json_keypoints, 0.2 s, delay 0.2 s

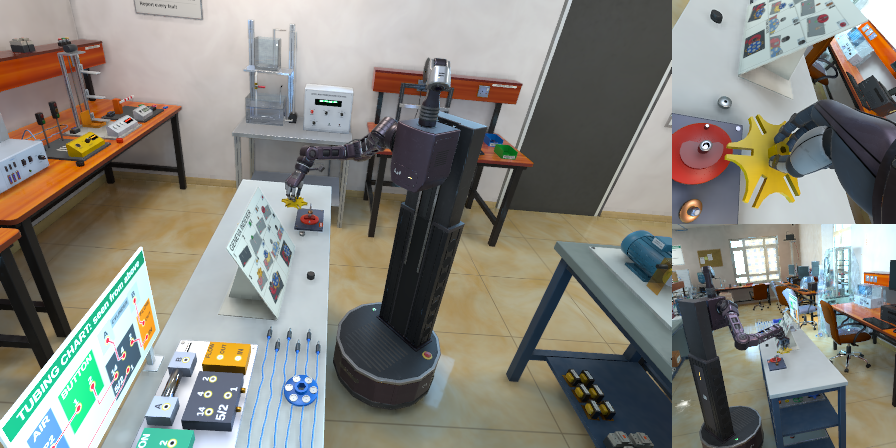R 308 -414 116, 0 -1 -100, 95 33 0, 13, tips 12 28 105, 19 54 105, 2 53 103, -8 34 56, -18 33 51. Base. Camera 1134 814 868, -57 -65 -51, -78 62 9
{"arm": {"points": [307.7, -413.5, 235.5, 292.4, -419.9, 115.5, 324.0, -409.0, 115.6], "thumb": [11.6, 27.7, 105.0], "index": [19.1, 54.2, 104.9], "middle": [1.8, 53.4, 103.1], "ring": [-8.4, 33.7, 56.0], "little": [-18.2, 32.9, 50.6]}, "base": [0.0, 0.0, 0.000]}

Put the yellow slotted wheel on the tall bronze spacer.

{"arm": {"points": [228.8, -410.0, 227.6, 220.2, -415.2, 107.6, 238.5, -406.6, 107.6], "thumb": [12.0, 37.6, 102.0], "index": [18.4, 49.1, 103.6], "middle": [2.6, 48.5, 101.1], "ring": [-8.4, 33.8, 56.0], "little": [-18.0, 32.9, 50.6]}, "base": [0.0, -0.1, 0.000]}
